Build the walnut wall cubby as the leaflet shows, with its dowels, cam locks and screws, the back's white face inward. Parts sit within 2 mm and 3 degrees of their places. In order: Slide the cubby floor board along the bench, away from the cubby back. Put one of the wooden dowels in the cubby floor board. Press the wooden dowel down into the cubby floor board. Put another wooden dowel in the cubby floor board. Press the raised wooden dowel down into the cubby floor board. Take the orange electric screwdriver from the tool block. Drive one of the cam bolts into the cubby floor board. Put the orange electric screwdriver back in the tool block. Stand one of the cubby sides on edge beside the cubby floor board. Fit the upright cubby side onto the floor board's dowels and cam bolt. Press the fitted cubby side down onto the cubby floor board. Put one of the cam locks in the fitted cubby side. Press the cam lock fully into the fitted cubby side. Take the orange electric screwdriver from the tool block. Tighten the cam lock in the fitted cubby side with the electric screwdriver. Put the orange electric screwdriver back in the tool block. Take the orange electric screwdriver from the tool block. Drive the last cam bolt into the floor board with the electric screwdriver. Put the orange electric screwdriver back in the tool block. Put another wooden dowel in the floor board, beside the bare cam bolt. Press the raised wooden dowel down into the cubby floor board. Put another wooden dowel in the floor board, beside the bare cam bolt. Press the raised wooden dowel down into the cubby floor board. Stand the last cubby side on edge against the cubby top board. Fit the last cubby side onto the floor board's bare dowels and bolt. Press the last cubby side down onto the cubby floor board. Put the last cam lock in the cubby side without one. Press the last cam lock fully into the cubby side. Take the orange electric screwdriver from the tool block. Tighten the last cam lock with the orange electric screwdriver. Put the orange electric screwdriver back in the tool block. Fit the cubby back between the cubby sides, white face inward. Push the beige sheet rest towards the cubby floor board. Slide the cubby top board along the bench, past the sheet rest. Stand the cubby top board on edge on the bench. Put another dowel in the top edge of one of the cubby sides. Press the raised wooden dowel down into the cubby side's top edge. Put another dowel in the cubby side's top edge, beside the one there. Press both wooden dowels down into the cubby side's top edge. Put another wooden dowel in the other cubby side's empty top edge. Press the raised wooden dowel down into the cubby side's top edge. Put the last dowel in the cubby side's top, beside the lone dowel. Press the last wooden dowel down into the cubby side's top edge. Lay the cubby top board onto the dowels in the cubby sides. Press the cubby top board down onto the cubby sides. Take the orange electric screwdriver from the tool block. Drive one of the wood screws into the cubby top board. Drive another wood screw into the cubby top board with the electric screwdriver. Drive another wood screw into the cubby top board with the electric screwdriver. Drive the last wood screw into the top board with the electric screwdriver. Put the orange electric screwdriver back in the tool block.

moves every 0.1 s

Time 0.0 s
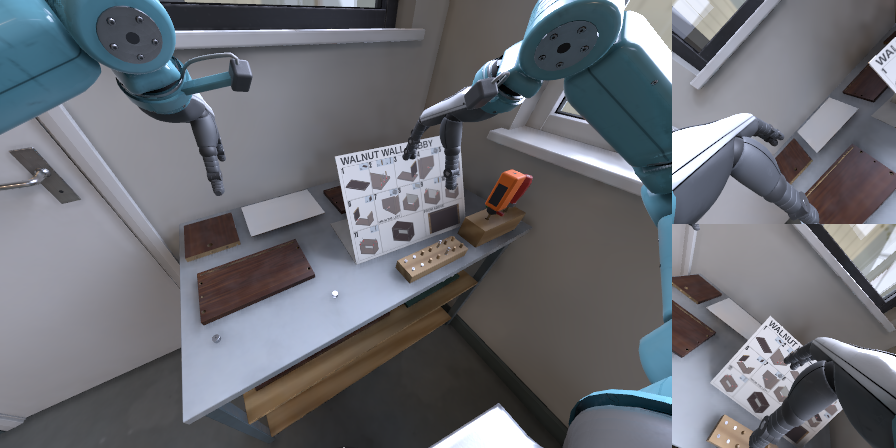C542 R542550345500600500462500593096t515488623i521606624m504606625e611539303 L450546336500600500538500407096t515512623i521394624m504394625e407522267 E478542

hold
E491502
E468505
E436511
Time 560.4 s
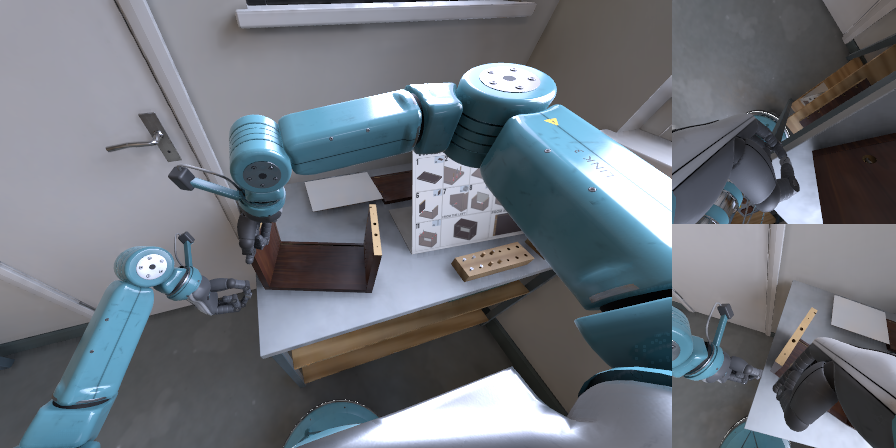C548 R459589307473582449499553585000t521544580i517548625m506543574e544529320 L449628309586543527533412536003t517467606i518442608m507455562e410603235 E484548

R474507481490514497500 L495501514493494486500e492492510
R477506484491512497500 L496501516493494486500e495492512
R483504488494509498500 L497501518493493486500
R489503492496506499500 L498501521494494488500
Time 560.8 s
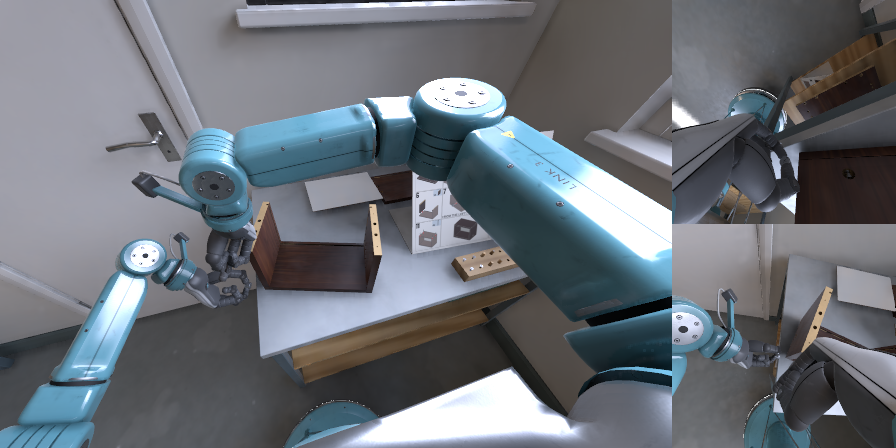C548 R449591300467576444516563576000t521544580i517548625m506543574e533532317 L448628316591527532510412547003t517467606i518442608m507455562e408600240 E484548

L499500527496496492500
R499500499 L502499531498498496500
R500500500500500500500 L504498529
L505499523500499500500
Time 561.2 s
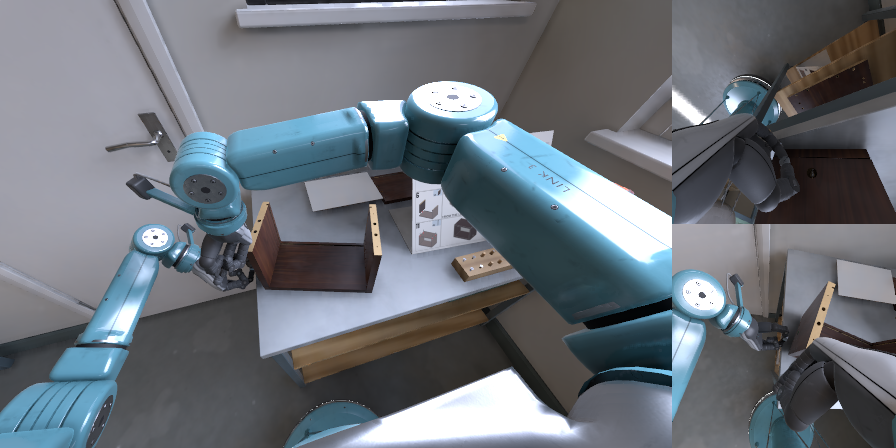C548 R448591299466575444518564575000t521544580i517548625m506543574e532533317 L448627327592521534501414550003t517467606i518442608m507455562e412596252 E484548

L507500512
L508500504
hold
hold
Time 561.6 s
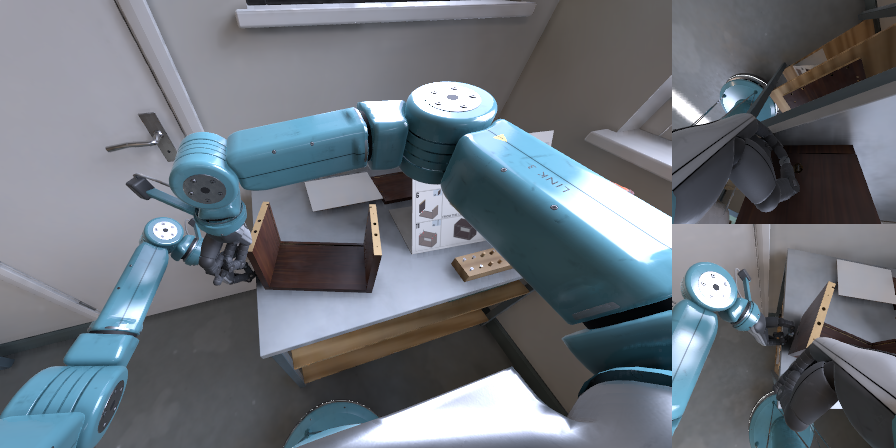C548 R448591299466575444518564575000t521544580i517548625m506543574e531533317 L450627331591521535501414550003t517467606i518442608m507455562e413595255 E484548

hold
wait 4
R501499500 L501500500
hold
hold
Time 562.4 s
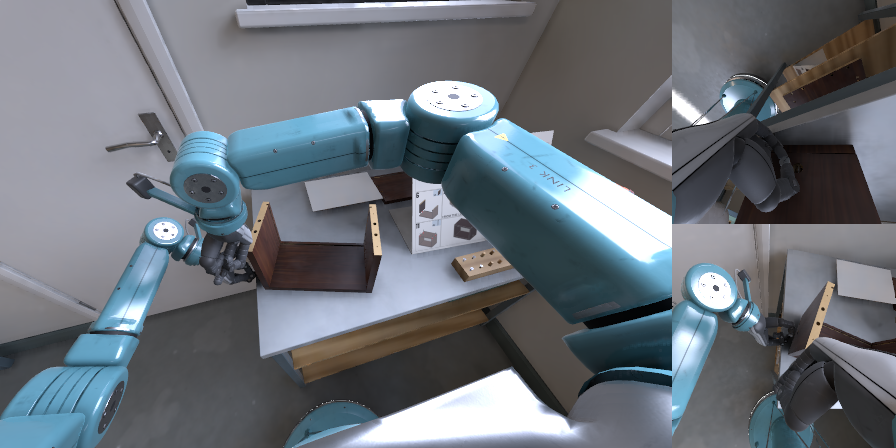C548 R448591299466575444518564575000t521544580i517548625m506543574e532533317 L451627331591521535501414550003t517467606i518442608m507455562e414595254 E484548

hold
L501501503
L503502505
L505502507
L505503507
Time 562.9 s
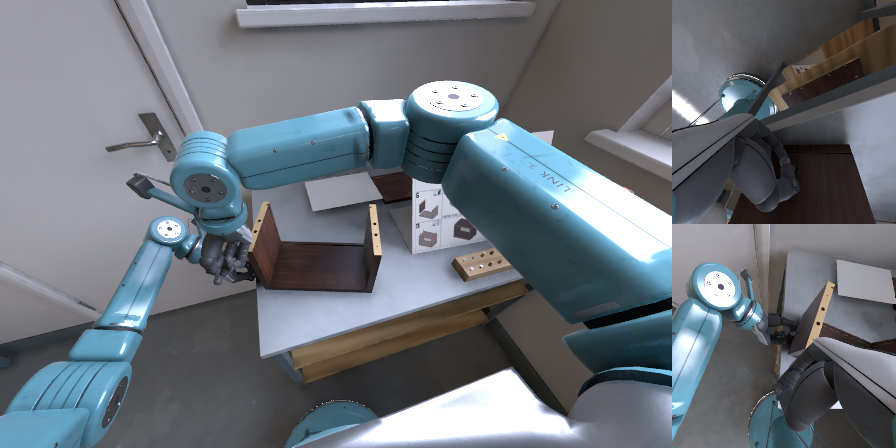C548 R448591299466575444518564575000t521544580i517548625m506543574e532533317 L451628332591521535501414550003t517467606i518442608m507455562e415594256 E484548

L504502505
L503501502
L502500500
hold
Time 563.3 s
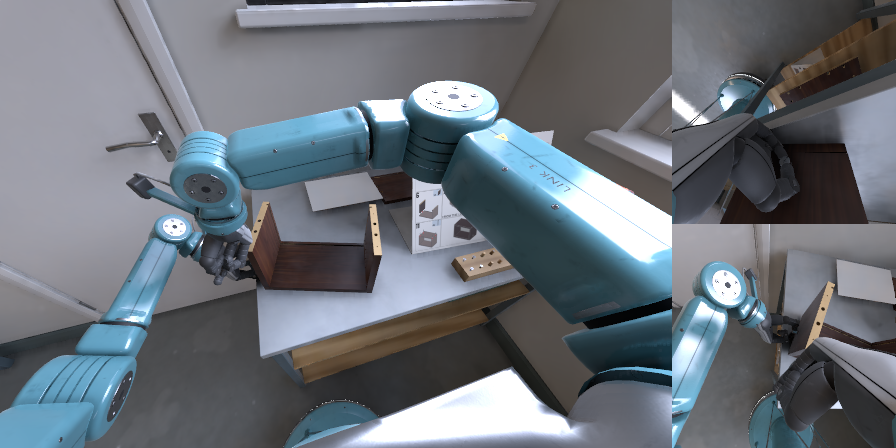C548 R448591299466575444518564575000t521544580i517548625m506543574e532533317 L453628334591521535501414550003t517467606i518442608m507455562e416594258 E484548

L501500500
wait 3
L501501500
L502501500
L503501500
